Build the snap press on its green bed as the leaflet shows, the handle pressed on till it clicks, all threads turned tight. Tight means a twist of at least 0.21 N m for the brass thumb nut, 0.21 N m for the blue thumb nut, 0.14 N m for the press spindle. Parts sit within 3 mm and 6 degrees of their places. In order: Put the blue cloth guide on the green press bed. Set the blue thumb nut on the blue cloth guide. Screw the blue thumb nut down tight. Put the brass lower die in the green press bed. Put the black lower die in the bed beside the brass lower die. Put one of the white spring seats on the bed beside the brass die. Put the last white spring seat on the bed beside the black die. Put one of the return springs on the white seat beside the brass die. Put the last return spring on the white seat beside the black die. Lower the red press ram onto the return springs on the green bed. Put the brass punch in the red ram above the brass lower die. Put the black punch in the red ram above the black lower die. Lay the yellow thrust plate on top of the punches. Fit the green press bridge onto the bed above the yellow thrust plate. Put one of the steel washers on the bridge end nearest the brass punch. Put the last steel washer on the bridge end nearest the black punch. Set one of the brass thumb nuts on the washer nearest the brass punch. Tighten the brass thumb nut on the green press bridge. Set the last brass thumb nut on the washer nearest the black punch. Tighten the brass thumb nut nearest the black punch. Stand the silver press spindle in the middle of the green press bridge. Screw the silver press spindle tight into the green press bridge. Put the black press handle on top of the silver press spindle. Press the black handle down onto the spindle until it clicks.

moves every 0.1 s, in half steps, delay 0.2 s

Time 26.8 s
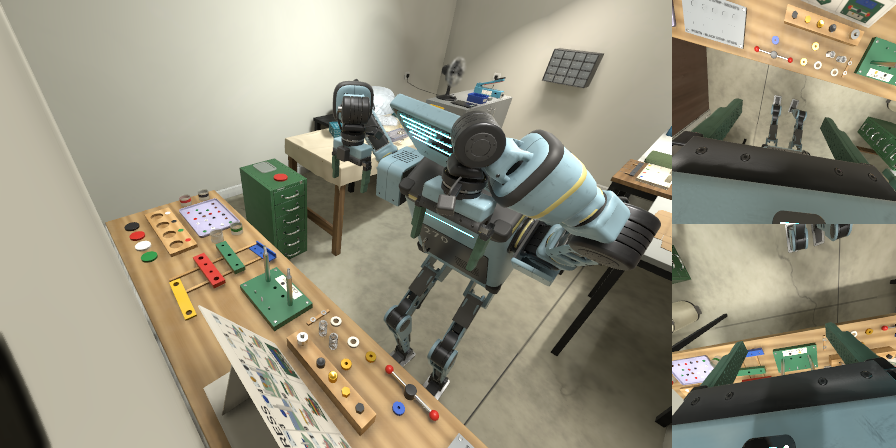C535 R520610462500600499569500427110e522566539 L558593364500600500432500574110e626573357

hold
R500496500 L500494500
R502484501e508480502 L502482501e501486503
R502468501e514460503 L504466502e503468504
R502454501499500502500e514450503 L503454504499500502500e502456508
R502446501e515450502 L501446503e499454513
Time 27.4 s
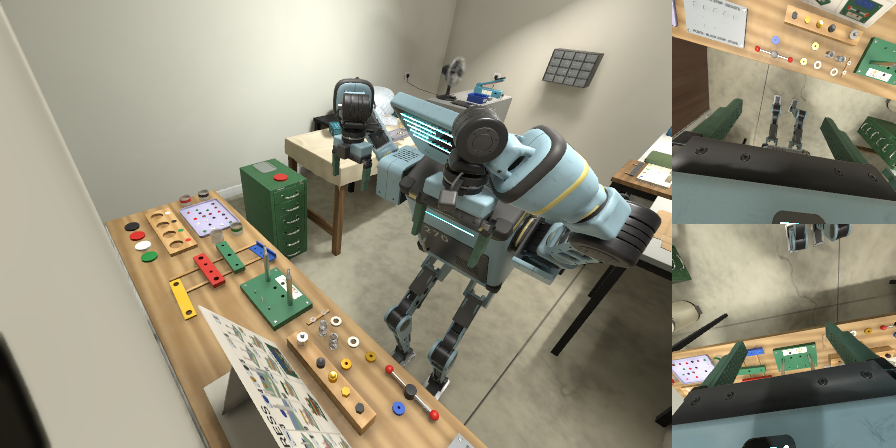C535 R520607462500600499569500427110e523564539 L558590364500600500432500574110e626572357

R500448500e513452501 L500448500e499454513
R499456502e511454501 L500456500e501458510
R499460502e508456502 L500458500e502458508
R500460500e508454502 L500460500e502460505
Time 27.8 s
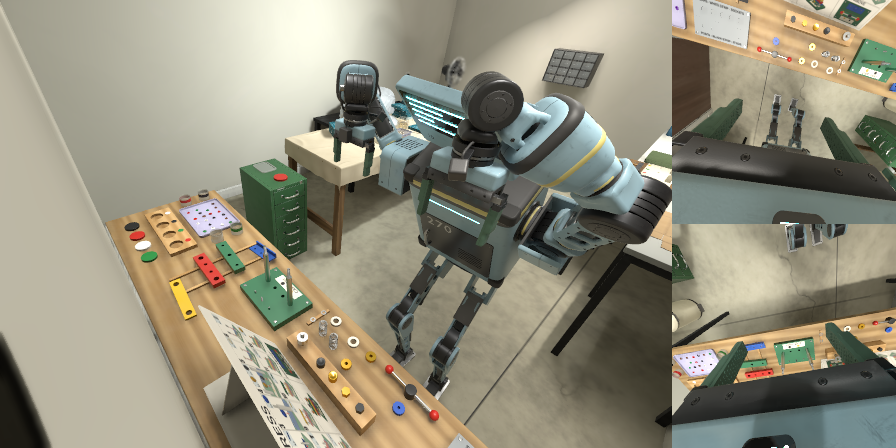C535 R520596462499600499569500427110e526553539 L559578365499600500432500574110e626562360

R500458500e509452500 L500460500e501458507
R501460498e509452500 L500460500e501460507
R501464498e507452499 L498464499e501462507
R498474499e504454500 L497474498e501466503
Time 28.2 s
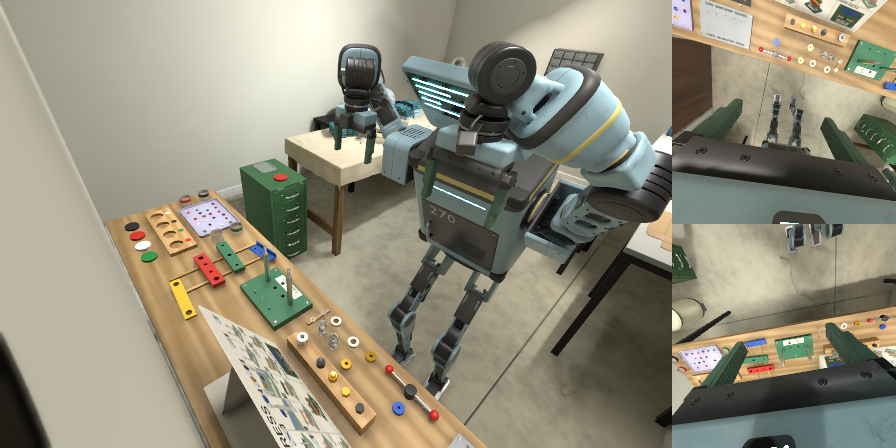C535 R520586462499600499569500427110e528543539 L559569365499600500432500573110e627552362

R497490498501500498500e501468498 L496492495e501480498
R497502498e497488496 L496504495501500498500
hold
R500496500
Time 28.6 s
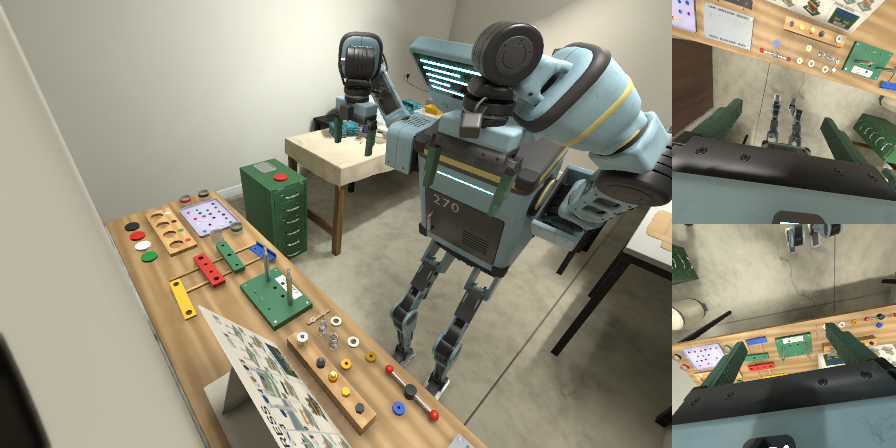C535 R520582462500600499569500427110e529533539 L558565364500600500432500574110e627545363

hold
hold
hold
R495500504
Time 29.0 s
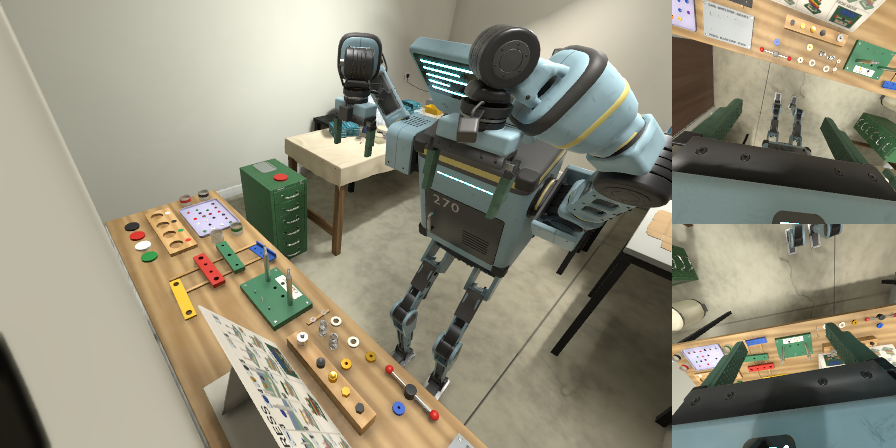C535 R520582462500600499569500427110e529533539 L558565364500600500432500574110e626546363

R491500513
R486500522497502501500
R481502531e505512532
R476506539497502501500e506516538
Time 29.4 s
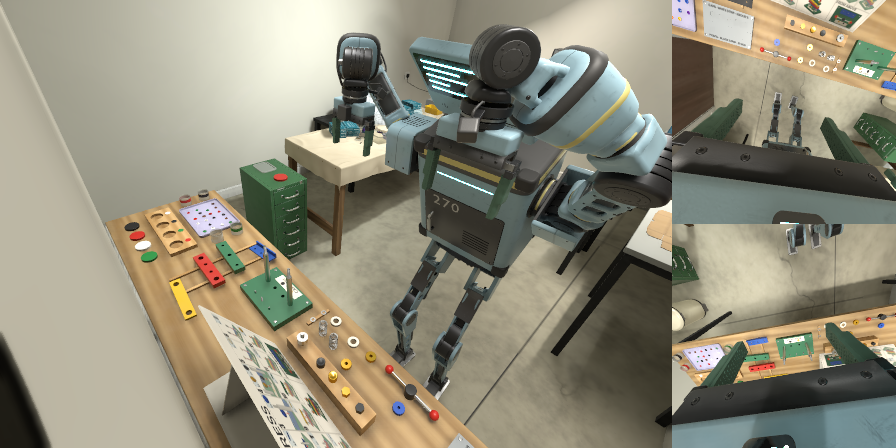C535 R519582463500600499568499427110e529534540 L558565364500600500432500574110e626545363

R472510546496502500500e503524548
R471514553494502499500e500534553
R471518557495500497500e500540555
R473526558495498497500e498548554
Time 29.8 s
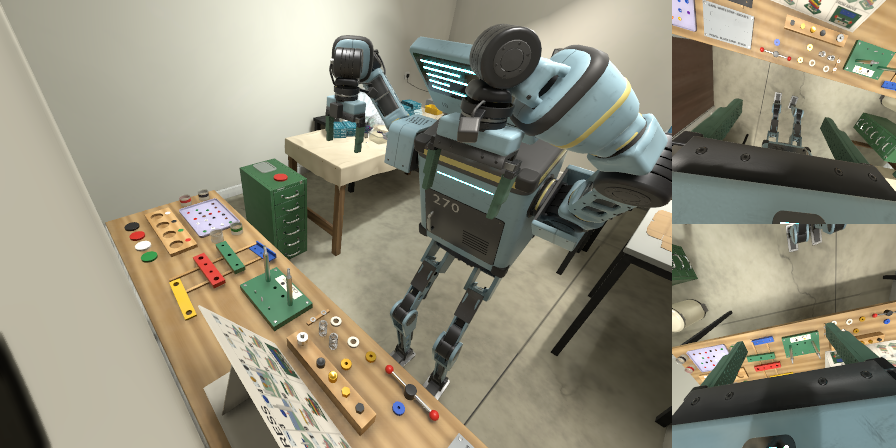C535 R513584473500600495567497426110e529538548 L558565364500600500432500574110e626545363

R475534557495496497500e497554555
R479542555494492494500e493562553
R483548548492488493500e489570549
R489556540493486492500e486576542
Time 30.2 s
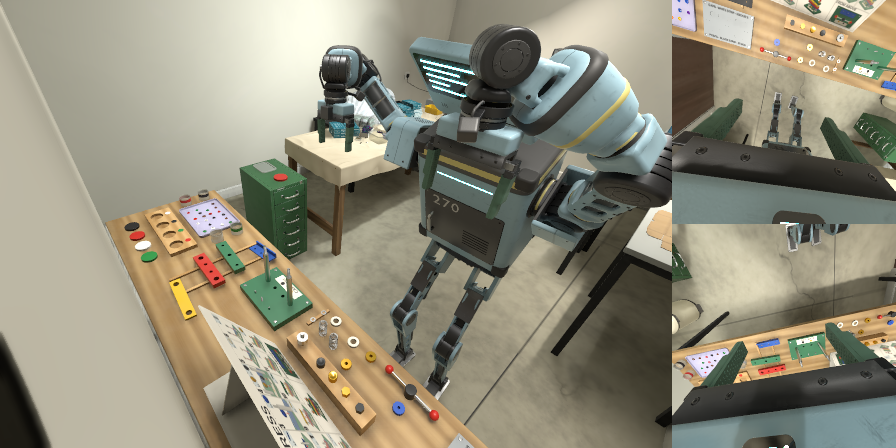C535 R507590485503600491569491428110e529549561 L558565364500600500432500574110e626545363

R495562529493482492500e482582533
R502566517492476493500e478586524
R506568506492470493500e473586515
R511568492494466494500e466582499
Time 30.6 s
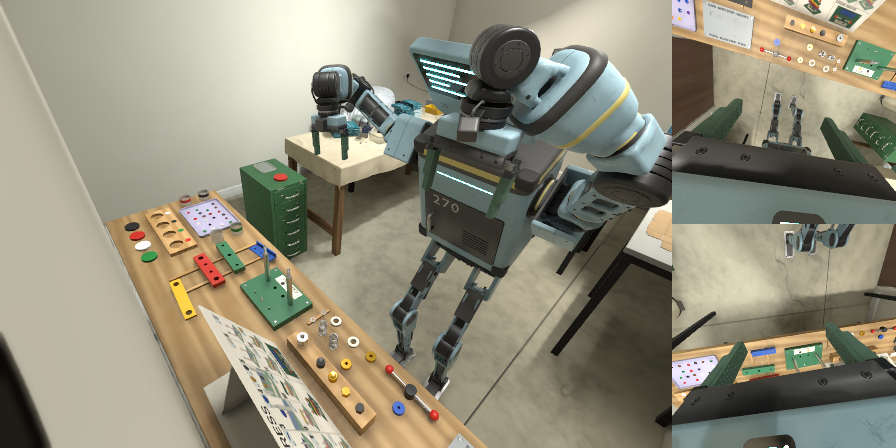C535 R505603493510598485576482438110e525566571 L558565364500600500432500574110e626546363

R519566478494462494500e459584487
R524560470495460497500e456580476
R527554460495456502500e456574464
R531548456494454503500e454564454
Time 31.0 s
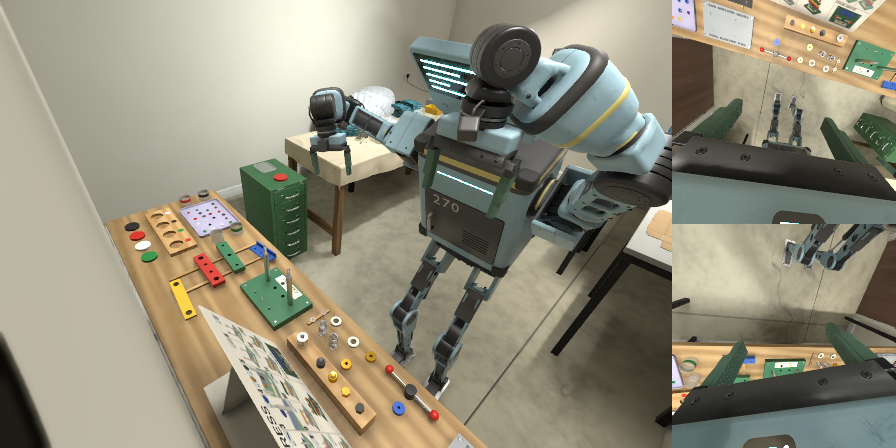C535 R508618491519597483589476462110e518585571 L558565364500600500432500574110e626545363

R533542452495452504500e456552448
R534534450496450507500e456540439
R533528452499450511500e456532435
R533524457500454512500e461522435
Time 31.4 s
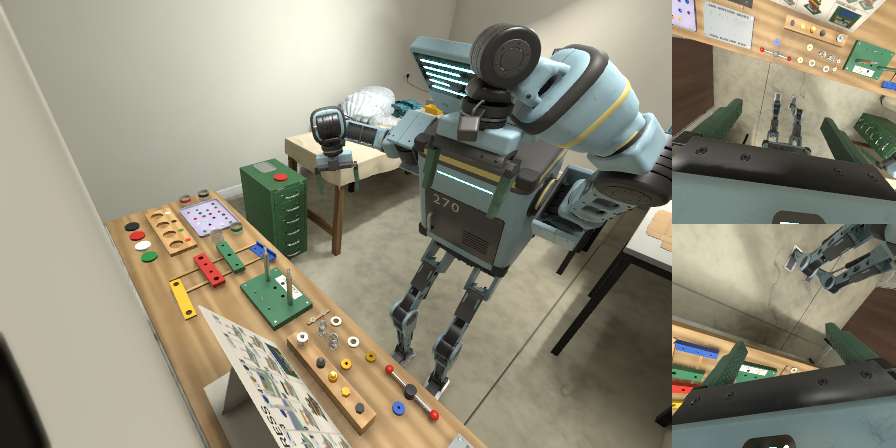C535 R515628481521597487598478497110e508600562 L558565364500600500432500574110e626545363

R532516458499456513500e465512435
R529514464499456513500e471504436
R526512469502460513500e474502440
R522508473502464513500e479494443
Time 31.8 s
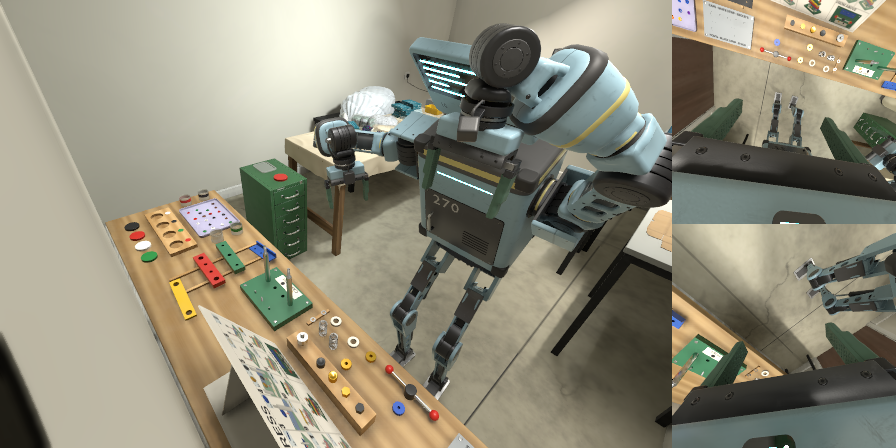C535 R522633471515599494594488532110e499605547 L558565364500600500432500574110e626545363

R520506477502468513500e482490449
R517504482500474512500e487488461
R512504486501478510500e491490467
R510502490502482508500e492492473
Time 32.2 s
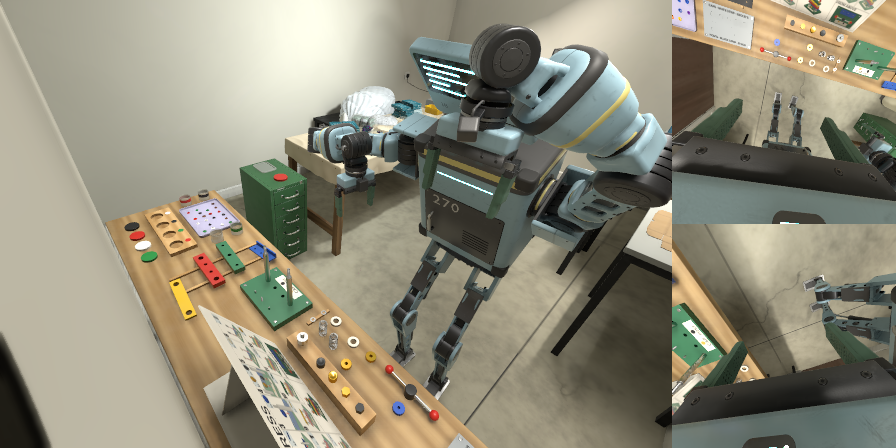C535 R527635465506600499583496556110e494604534 L558565364500600500432500574110e626545363

R507502492501488507500e495492481
R503502495500494504500
hold
hold
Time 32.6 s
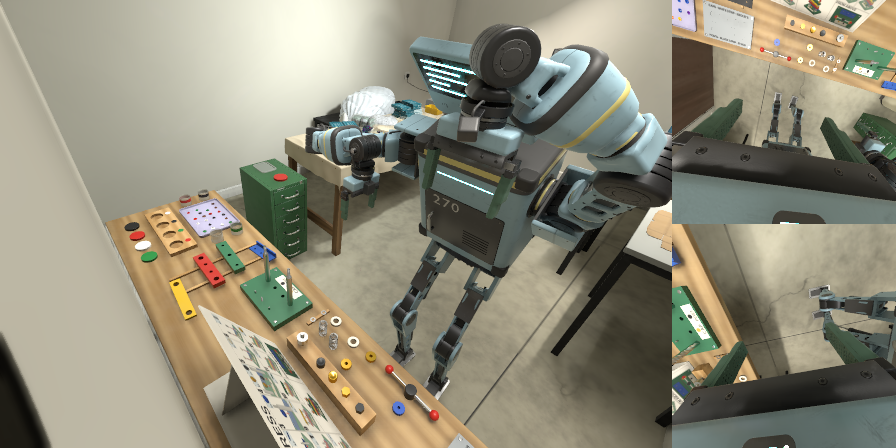C535 R529636463500600500576500565110e493602528 L558565364500600500432500574110e626545363

hold
hold
B501498500
B504495501
R499500502 B507491502
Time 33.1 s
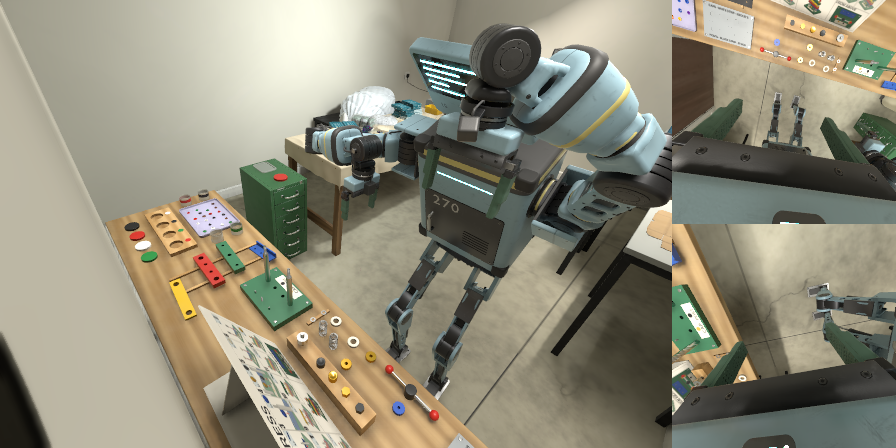C535 R529636463500600500575500566110e492602528 L558565364500600500432500574110e626545363

B510486502
B513482502
B516478503
B518475504
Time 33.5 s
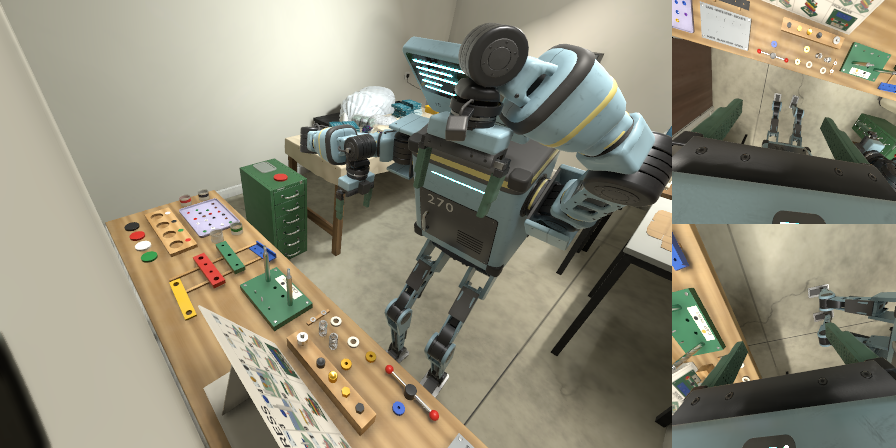C535 R523636464500600500575500566110e488602528 L553565365500600500432500573110e622546364

B520472504
B522469504
B523467505
B524465505
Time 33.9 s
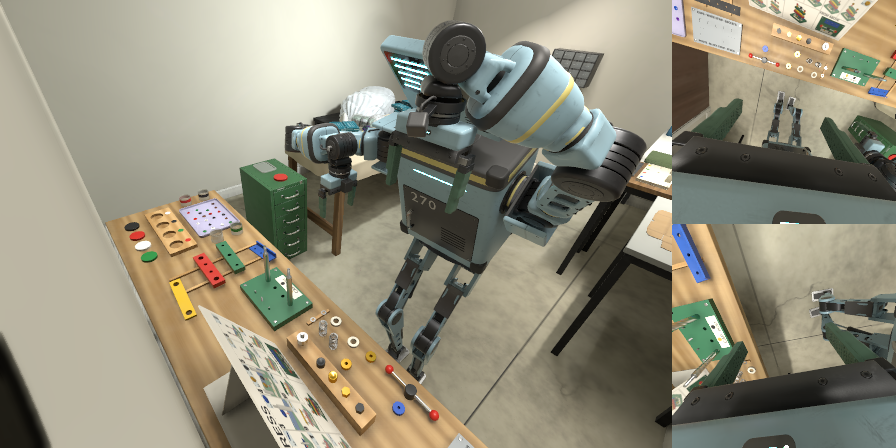C535 R509636466500600500574500567110e474602529 L540565367500600500431500573110e610546366

B526464505
L500500500 B527464505
B527463506
B526463506
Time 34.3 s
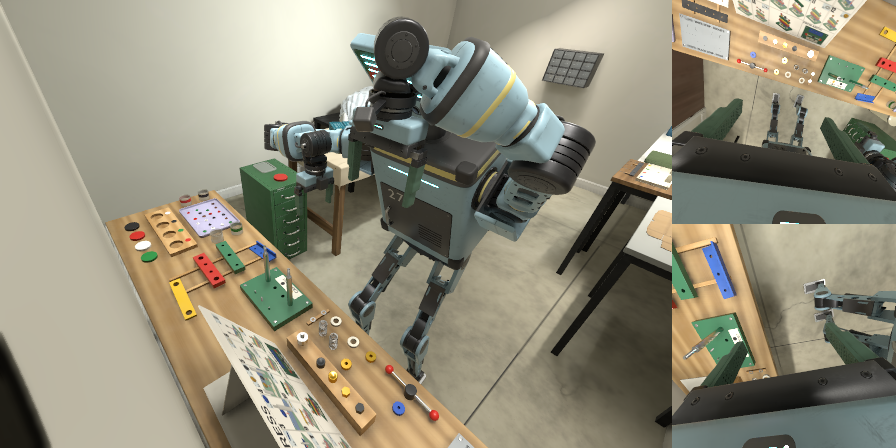C535 R490636468500600500573500568110e455602531 L523565370500600500430500571110e593546370

B525464505
B524466504
B523468505
B522470505
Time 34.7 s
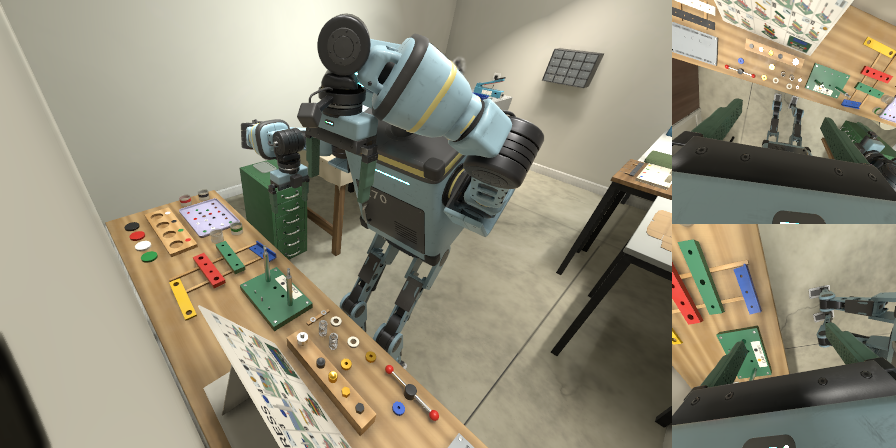C535 R471636469500600500572500569110e434602532 L505565372500600500429500570110e575546373

B520472504
B518475503
B515479503
B512483503
